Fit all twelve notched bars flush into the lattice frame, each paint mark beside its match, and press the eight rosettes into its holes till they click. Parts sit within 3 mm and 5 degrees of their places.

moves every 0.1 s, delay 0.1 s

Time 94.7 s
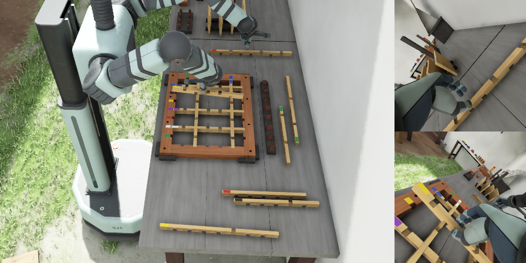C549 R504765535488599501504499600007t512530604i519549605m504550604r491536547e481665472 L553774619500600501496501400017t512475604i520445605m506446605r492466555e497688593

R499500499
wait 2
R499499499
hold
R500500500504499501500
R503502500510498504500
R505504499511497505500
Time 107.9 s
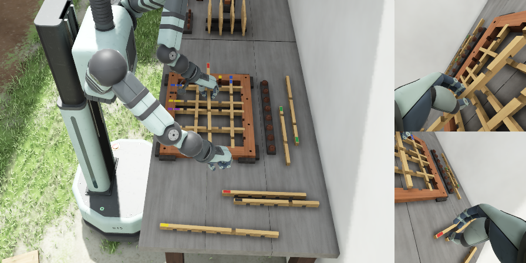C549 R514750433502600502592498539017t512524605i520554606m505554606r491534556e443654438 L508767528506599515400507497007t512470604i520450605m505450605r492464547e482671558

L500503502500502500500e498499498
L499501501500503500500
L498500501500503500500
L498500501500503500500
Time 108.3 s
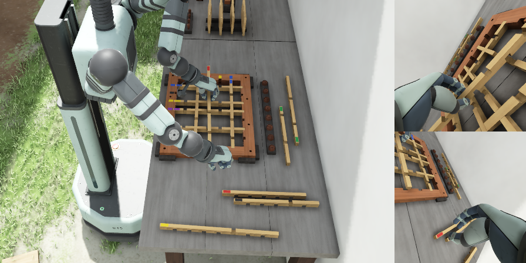C549 R514750433501600502592498539017t512524605i520554606m505554606r491534556e443654438 L509769529507599515400507499007t512470604i520450605m505450605r492464547e482671558

R499499501 L499500501500504500500
L499500501500504500500
L499500502500503500500
L499500501499503499500
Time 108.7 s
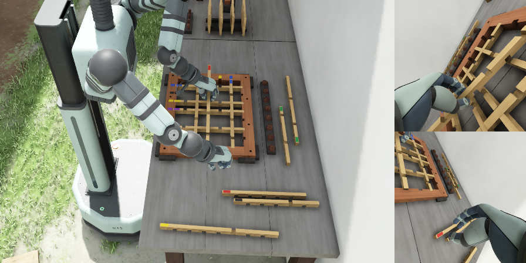C549 R514750433501600502592498539017t512524605i520554606m505554606r491534556e443654438 L508769529507599514400507504007t512470604i520450605m505450605r492464547e482671559

L499500501499503500500
L499500501500503500500
hold
L499500501500501500500
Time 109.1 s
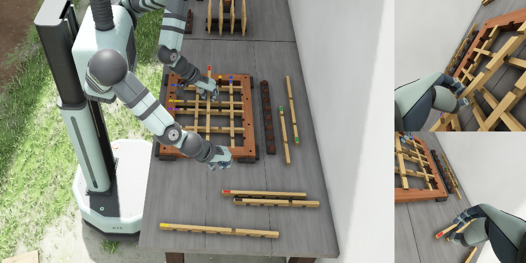C549 R514750433501600502592498539017t512524605i520554606m505554606r491534556e443654438 L508769529508599514401507509007t512470604i520450605m505450605r492464547e482671560

L499499501500501500500
hold
hold
hold
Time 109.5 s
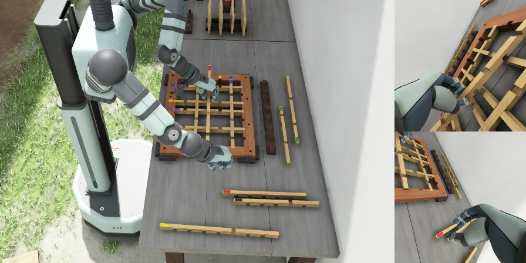C549 R514750433501600502592498539017t512524605i520554606m505554606r491534556e443654438 L508769529508599514401507510007t512470604i520450605m505450605r492464547e482671560

L500504500497498503500
L501508500495496505500t501482493i498510496
L501512502492495504500
L500514503491496502500
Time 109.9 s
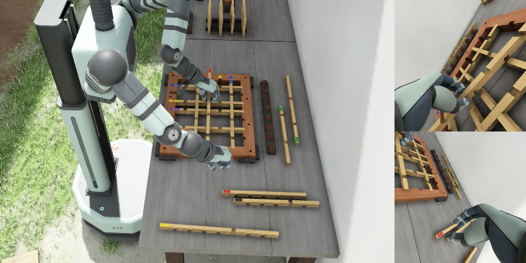C549 R514750433501600502592498539017t512524605i520554606m505554606r491534556e443654438 L509772528504599509400503506007t512470604i520450605m505450605r492464547e484672562

L500512503492498501500
L500508502493500500500
L499505501495501500500
L499504501497500500500t502481492m499509496
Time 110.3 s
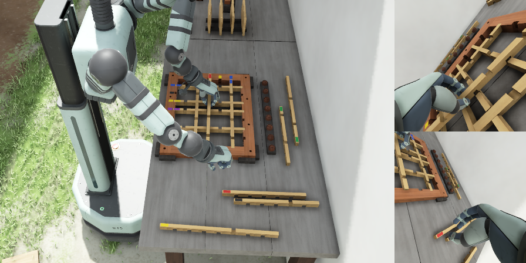C549 R514750433501600502592498539017t512524605i520554606m505554606r491534556e443654438 L509777529502600498400502503007t512470604i520450605m505450605r492464547e488676566

L498502501
L498501501499499500500
L497501501499499500500
L497501501499499500500
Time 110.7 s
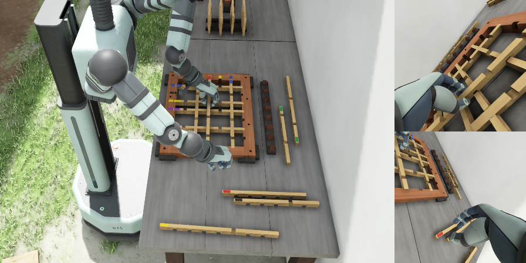C549 R514750433501600502592498539017t512524605i520554606m505554606r491534556e443654438 L509777529502600496400502502007t511470604i520450605m505450605r492464547e489676566

L497501501499499500500
L496500501
L495501501500499500500t502481492i498511496m500510496
L495501501500499500500i498512495m500511495
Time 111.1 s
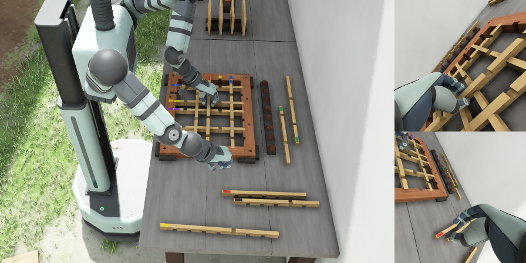C549 R514750433501600502592498539017t512524605i520554606m505554606r491534556e443654438 L508778529503600495400503501007t511469604i520450605m505449605r492464547e489677566

L498501501t503480492m500512495
L500502501501502500500t503481492
hold
L500500501
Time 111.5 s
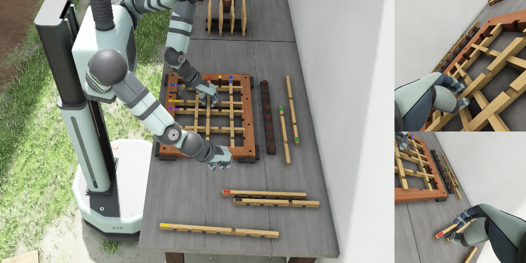C549 R514750433502600502592498539017t512524605i520554606m505554606r491534556e443654438 L508778529503600496400503501007t512469604i519450605m506450605r492464547e489677565

Lt502481492i499511496m499510496
hold
hold
L499501501t502483493i498510496m499509496
L499503501i497509496
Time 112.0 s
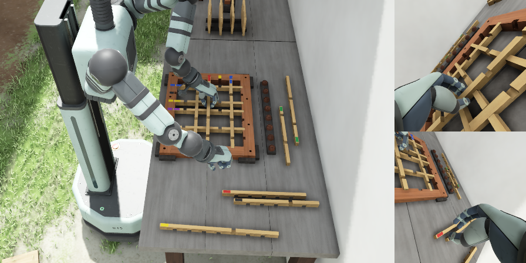C549 R514750433501600502592498539017t512524605i520554606m505554606r491534556e443654438 L508779529503600496400503502007t512469604i521450605m505450605r492464547e489677565

L499505501t501484494m499508496
L499504501i498509497
L499504501t502483493m500509496
L499504501t502481492i499510496
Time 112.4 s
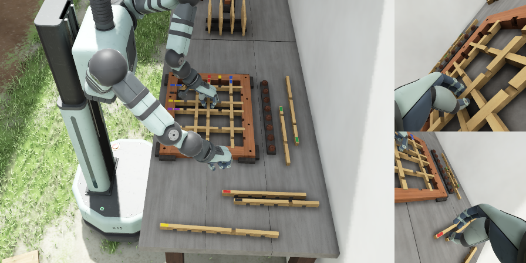C549 R514750433501600502592498539017t512524605i520554606m505554606r491534556e443654438 L508781529503600496400503502007t511470604i519450605m505450605r492464547e489679565

hold
hold
hold
R506501506500501500500e511500505 Lt501491497i499505498m500505498
R514503513500503499500e521500511 Lt500500501i500500501m500501500
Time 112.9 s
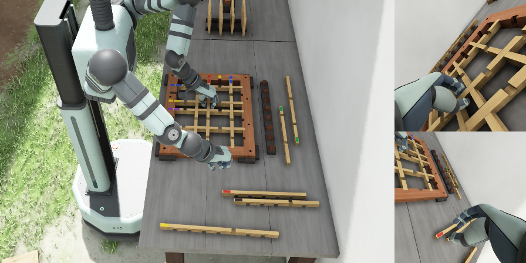C549 R514750433502600502592498539017t512524605i520554606m505554606r491534556e443654438 L508781529503600496400503502007t512470604i520451605m506450605r492464547e489679564

R524506521500505499500 Lt500501500i500499500m500499500
R531508528500506499500
R538510533500507499500 Lt500500499i500499499m500499499
R543512537500508498500 L499500501501500500500t500501500i500499500m500499500
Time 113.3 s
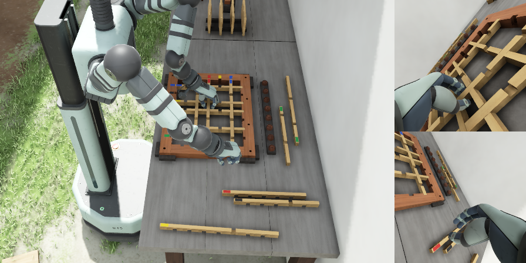C549 R523752441502600502594497533017t512524605i520554606m505554606r491534556e452654443 L508781529503600496400503502010t511472604i520449605m506449605r492464547e489679564

R545513540500509498500 Lt500502500i500497500m500497500
R546512541500509498500 L499498501500500500500t500502500
R546512541500509497500 L499490501i500499500
R546512540500509497500 L499481502t501502500r500501504
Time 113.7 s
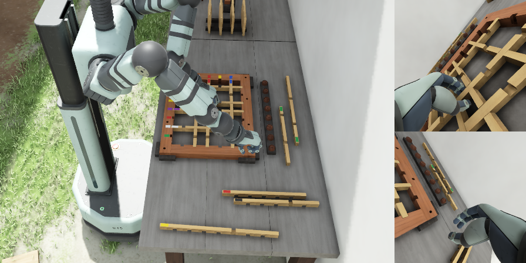C549 R542758457504600502598495522017t512524605i520554606m505554606r491534556e468659453 L508782529503600497400503502014t511473604i520447605m506446605r492464547e489679564

R546512540500509497500 L501472507500501500500i500500501r500502505
R546512540500509498500 L505467516500502500500r500502506
R546512540500509498500 L512471533500504500500i500499500r500501504e501479554
R544512539500509497500 L517479548500506501500r500500503e503487572
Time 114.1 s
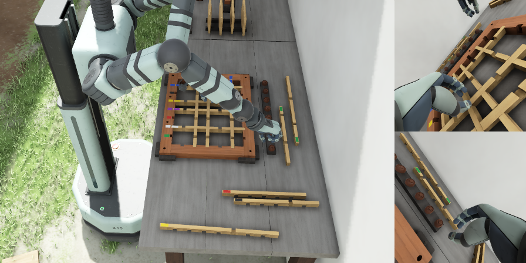C549 R565765476508600502599492507017t512524605i520554606m505554606r491534556e485671471 L510769534503600497400503504017t512475604i520446606m506446605r492466552e487669577

R539514534499508498500 L520485557501507501500r500500502e500495583
R531515528499506498500 L520487558501508500500r500500502
R518516517500504498500 L520488558501508500500
R507515507 L519488557501508500500
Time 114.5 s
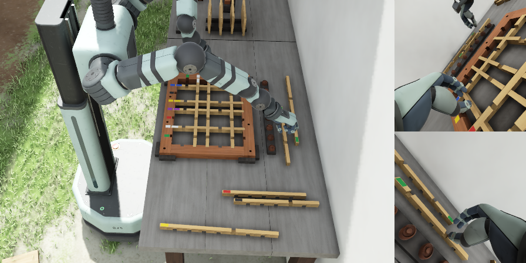C549 R580771490510600500599490497017t512524605i520554606m505554606r491534556e492685482 L518763557502600497401502514017t512475604i520446605m506446605r492466555e483668613

R501509501 L516488558501508500500
L513488559501508501500e460524571
L507488561501508501500
L501488561501508500500
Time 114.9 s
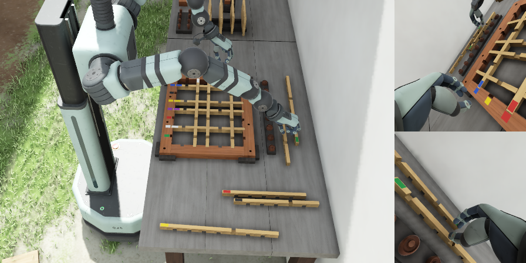C549 R581775491511599500599489496017t512524605i520554606m505554606r491534556e493687483 L524759579501600498403501524017t512475604i520446605m506446605r492466556e471674636

L497487561501508500500
L494487560501508500500
L492488559501508500500e459544528
L492489556501508500500e469548520
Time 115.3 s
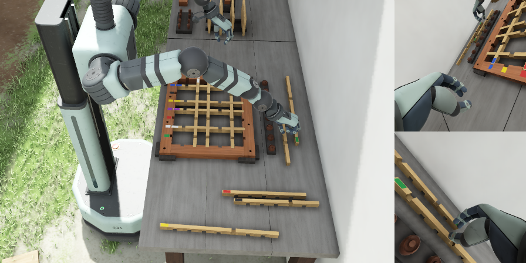C549 R581775491511599500599489497017t512524605i520554606m505554606r491534556e493687483 L524754605501600498406501535017t512475604i520446605m506446605r492466556e449687656

L493490550501507501500e481539511
L494492542501506501500
L495493531502504500500
L496494521502503500500
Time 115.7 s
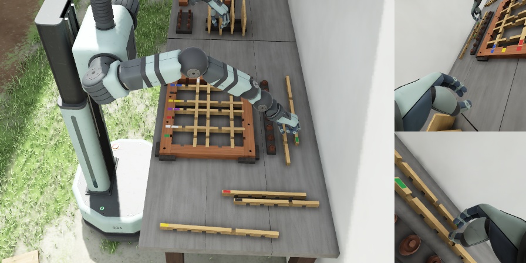C549 R581775491511599500599489497017t512524605i520554606m505554606r491534556e493687483 L521751626500600498410501545017t512475604i520446605m506446605r492466556e438705662

L497497511501501500500
hold
hold
hold
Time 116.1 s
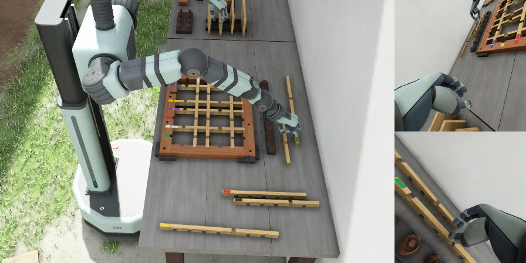C549 R581775491511599500599489497017t512524605i520554606m505554606r491534556e493687483 L520749632500600499411501547017t512475604i520446605m506446605r492466556e436707662

hold
hold
R499499498 L498498498
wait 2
R498500499
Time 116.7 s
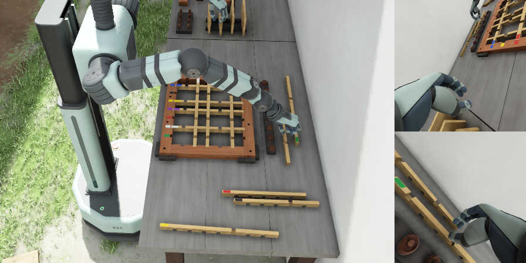C549 R581775490511599500599489497017t512524605i520554606m505554606r491534556e493687482 L520749632500600500411500546017t512475604i520446605m506446605r492466556e436707662

L499499499
hold
R499502498
R497508497
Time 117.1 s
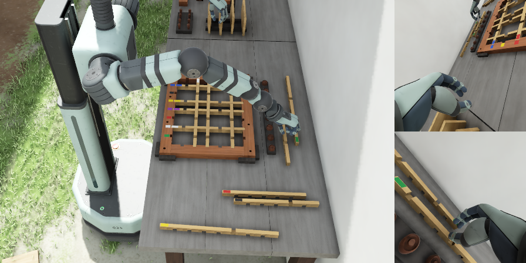C549 R581775490511599500599489497017t512524605i520554606m505554606r491534556e493687482 L520749632500600499411500546017t512475604i520446605m506446605r492466556e437707662

R496514497501499500500
R497517497
R498516498
R498512499
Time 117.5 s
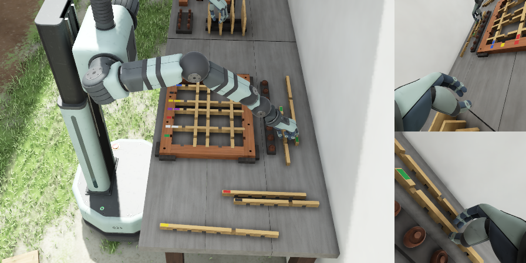C549 R580782489511599501599489497017t512524605i520554606m505554606r491534556e495692481 L520749631500600500411500546017t512475604i520446605m506446605r492466556e437707662

R499507500
hold
hold
hold
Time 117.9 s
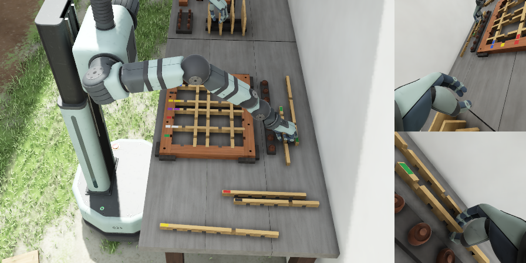C549 R580784490511599501599489497017t512524605i520554606m505554606r491534556e495693481 L520749631500600500411500546017t512475604i520446605m506446605r492466556e437707662

Rt500505500i500496500m500496500
Rt501505499i500497499m500498499
Rt502516495i499492498m500492497r500500498
Rt500503500i500497500m500497500r501500500
Rt501508498i499496499m500496499
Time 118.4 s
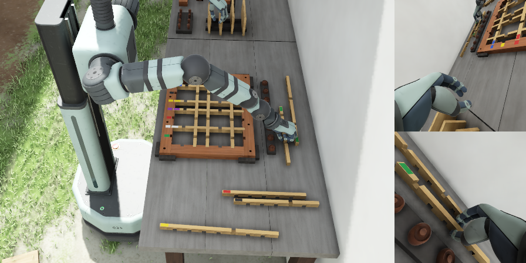C549 R580784490511599501599489497008t513530604i520551605m506551605r492534555e495693481 L520749631500600499411500546017t512475604i520446605m506446605r492466556e437707662

Rt502520492i498490496m499491496r500500498
Rt504530484i497485493m499486492
Rt503525488i498488495m499489494
R498495499t503523489m499488494r500500498
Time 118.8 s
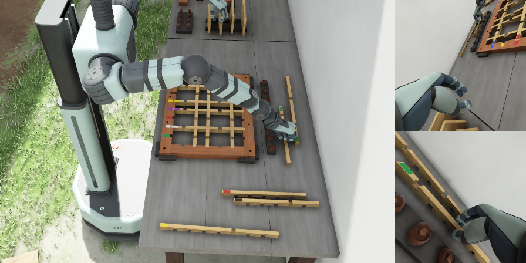C549 R580784490511599501599489497006t513531604i519550605m506550605r492534553e495693481 L520749631500600500411500546017t512475604i520446605m506446605r492466556e437707662

R498487499t502522490r500500498
R499475499500500502500t502521491m499489495r500500498
R499464499500499505500t502519492i498490496m499490495r500500498
R489462499500492506500t502518493m498491496r500500498
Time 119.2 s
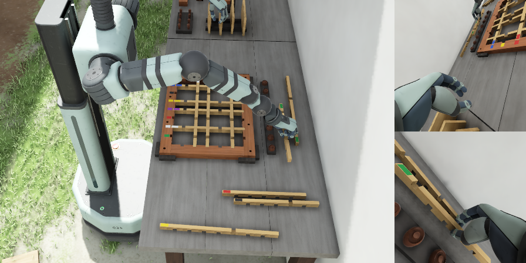C549 R580777489509600501600491497006t513531604i520550605m506550605r492534551e494689481 L520749631500600500411500546017t512475604i520446605m506446605r492466556e437707662

R470468499499480505500t502517493i499491497r500500498
R454480498497471503500t502516494m499492496r500501498
R447490499497465501500m500492497
R444497499498463500500t501516494r500501499
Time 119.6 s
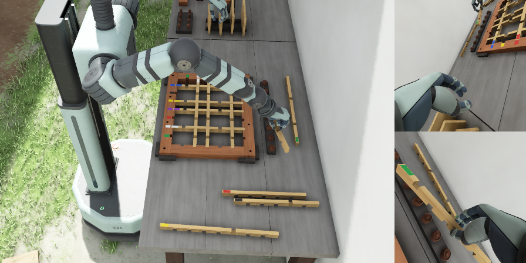C549 R567766489503600499596497528007t513530604i520550605m505550605r492534549e488675476 L520749631500600499411500546017t512475604i520446605m506446605r492466556e437707662

R444500499498462500500i498492497r500501499
R444501499498462499500t501515494
R443500499498462499500t501515495i498493498m499493497
R443500499499462498500t501514495r500501499
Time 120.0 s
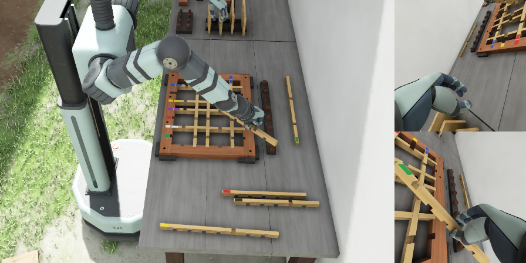C549 R544765489506600498568498573007t513530604i520550605m505550605r492535548e480666467 L520749631500600499411500546017t512475604i520446605m506446605r492466556e437707662

R445500499499463498500
R449500498499466499500
R456500498500470499500
R465500498500477499500
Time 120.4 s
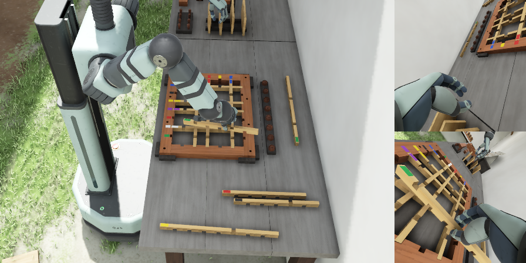C549 R522765488510600499524498597007t512530604i519550605m505550605r492536547e476662463 L520749631500600499411500546017t512475604i520446605m506446605r492466556e437707662

R475500498500484499500t501513496m500494497
R484500499500489500500t501512496i500493498
R492500499
Ri499494498
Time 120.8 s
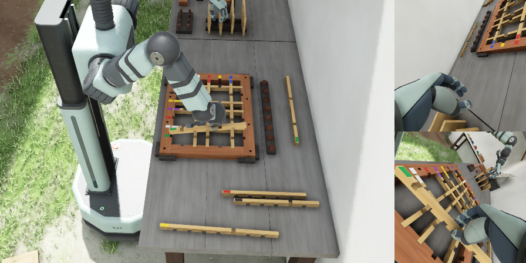C549 R513765488511599502502498600007t512529604i520549605m505549605r492536547e474660463 L520749631500600499411500546017t512475604i520446605m506446605r492466556e437707662

Rt501511496i499495498m500495498
hold
Rt501510497
Rt501512496
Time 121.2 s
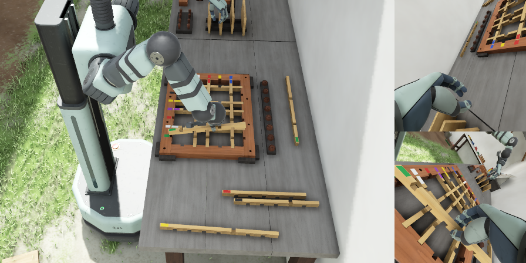C549 R513765488511599502502498600008t512529604i520549605m505550605r492536547e474660464 L520749631500600500411500546017t512475604i520446605m506446605r492466556e437707662

Rt501514495i499494498m500494497
hold
R500502500503503499500
R501507500510507497500t501515495
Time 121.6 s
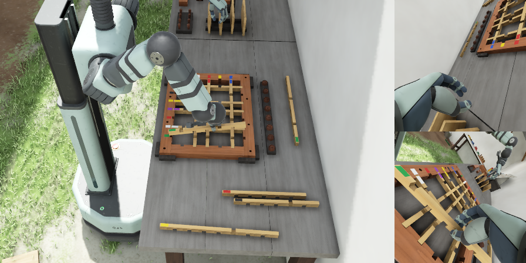C549 R513765488511599503504497600007t512529604i520549605m506550605r492536547e474661463 L520749632500600499411500546017t512475604i520446605m506446605r492466556e437707662

R500511500511508497500i498493498m499493497
R500513499506505498500
R499511500502501499500i499493497
R499506500
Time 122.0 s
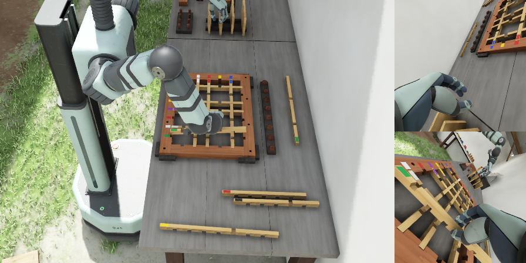C549 R514770488514598512511487598007t512530604i519549606m505550605r492536547e476665456 L520749631500600500411500547017t512475604i520446605m506446605r492466556e437707662

R499502500500497500500t501513495m499494497
R500501499500496500500
R500501499500496500500t502515495m500493497
R499500499500496500500t502517494i498493498m500492497
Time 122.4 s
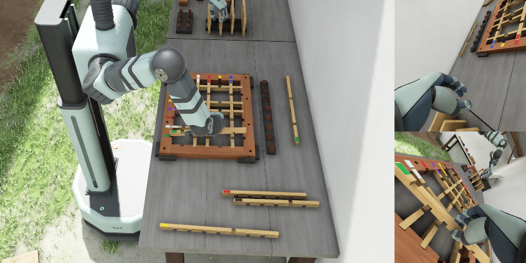C549 R514771488514598513507486599007t512529604i520549605m505550605r492536547e477668456 L520749632500600499411500546017t512475604i520446605m506446605r492466556e437707662

R499500499500496500500t503519492i498491497m500491496
R499500499500496500500
R499500499500495500500t502517494
R499500499500495500500t501516494i498492497m499492496
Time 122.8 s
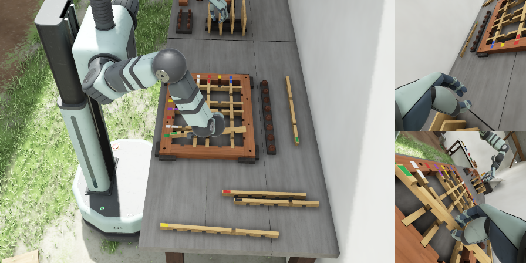C549 R514771488513598513501487599007t513530604i520549605m506550605r492536547e478668456 L520749631500600500411500546017t512475604i520446605m506446605r492466556e437707662

R499500499500496500500
R499500499500497500500t501515495i499492497m499493497
R499500499500497500500t501514495m500494497
hold
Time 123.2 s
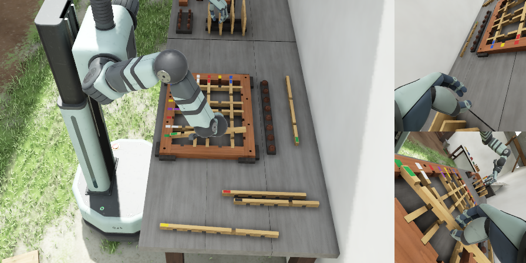C549 R514772488512598514495487599007t513530604i520550605m505549604r492536547e479669457 L520749631500600500411500546017t512475604i520446605m506446605r492466556e437707662

hold
Rt500514495i498493497
Rm499495498
hold
Rt500516494i499492497m499494497
R499501500499502501500t500518493i499491497m500493497
R498503501497505503500i499490497
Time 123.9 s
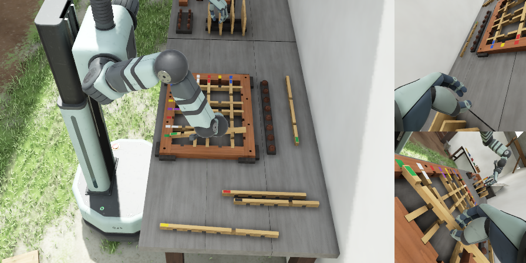C549 R514772488512598514494487599007t513530604i519550605m505549604r492536547e479670457 L520749631500600500411500546017t512475604i520446605m506446605r492466556e437707662

R499506502496506505500t501519493
R501509501498505508500t501518493
R502510500500503509500t501517494i498492497
R501508500500501508500t501515494i499493497m499493497
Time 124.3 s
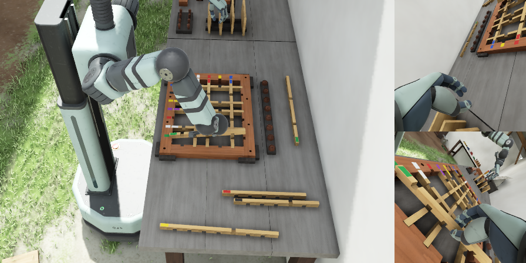C549 R514774489505599509502491600007t512530604i520549605m505549605r492536547e481670459 L520749632500600499411501546017t512475604i520446605m506446605r492466556e437707662

R500506500500500506500t501514495m499494497
R499504500t501513496i499494498
R499502499500500502500
R499501498500501502500t501514495
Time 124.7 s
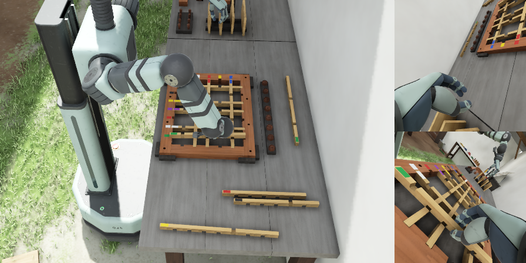C549 R514777489496600509504491600007t512529604i520549605m505549605r492536547e483674459 L520749631500600500411500546017t512475604i520446605m506446605r492466556e437707662

R499501497t501515495
R499501497500502500500
R499501497500502500500t501513495
R499501497500502501500
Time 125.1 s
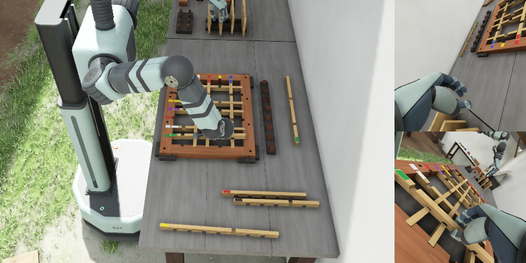C549 R514778488495599509506491599007t512530604i520549605m505550605r492536547e483675458 L520749631500600499411500546017t512475604i520446605m506446605r492466556e437707662

R499501497
R499501496500502500500i499493497
R499501497500501500500t502515495i499491497m500492497
R500501500500498499500t502517494i498490496m500490496
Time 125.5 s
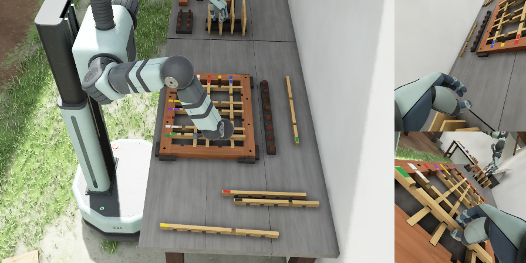C549 R514778488494599509508491599007t512531604i520550605m505551605r492536547e483675457 L520749632500600499411501546017t512475604i520446605m506446605r492466556e437707662

R500501501500497499500t502519492i498488495m500489495
Rt502519492
Rt502518493i499490496m499491496
Rt502517494i499491497
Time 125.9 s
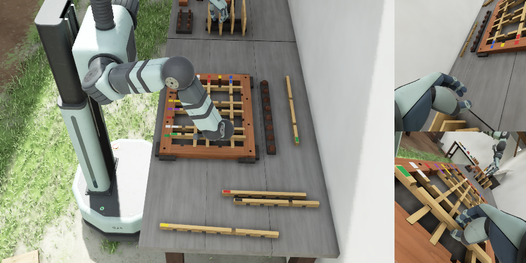C549 R514779488495599509506491599007t512530604i520549605m506549605r492536547e484676458 L520749631500600500411500547017t512475604i520446605m506446605r492466556e437707662

Ri498492497m499492497
Rt502516494m500493497
Rt501515494i498493497
R499501500t501513495m500494497
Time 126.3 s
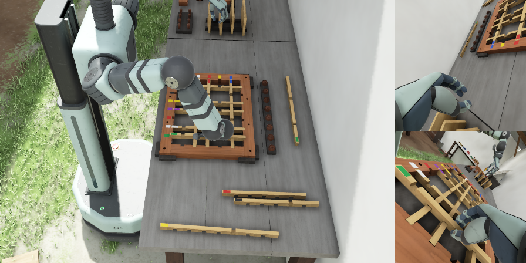C549 R514779488495599509506491599007t512530604i519549605m505550605r492536547e484676458 L520749631500600500411500546017t512475604i520446605m506446605r492466556e437707662

R499503500500500499500i499493498
R499504499t502514495
R499504499t502518493i499492497m499492496
R500505499i499491496
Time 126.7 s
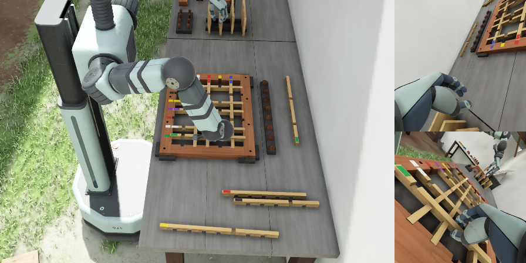C549 R514780488495599509506491599007t512530604i519549605m505549605r492536547e484677458 L520749631500600499411500546017t512475604i520446605m506446605r492466556e437707662

R500505500
R499504499i499491497
Rt502520493
R499501499t502521491i498490496m500491496
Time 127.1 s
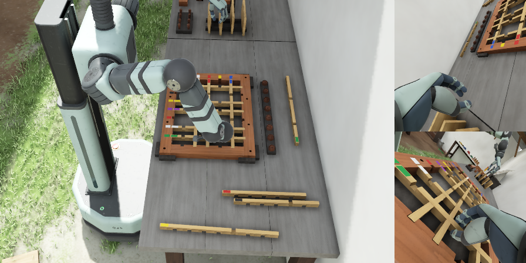C549 R514782488496599509506491599007t512530604i520549605m505549604r492536547e485678458 L520749631500600499411501546017t512475604i520446605m506446605r492466556e437707662

Rt502520492
Rt502519492i498490496
Rt502517494i498491497m499492497
hold
Rt501509497i499496498m499496498
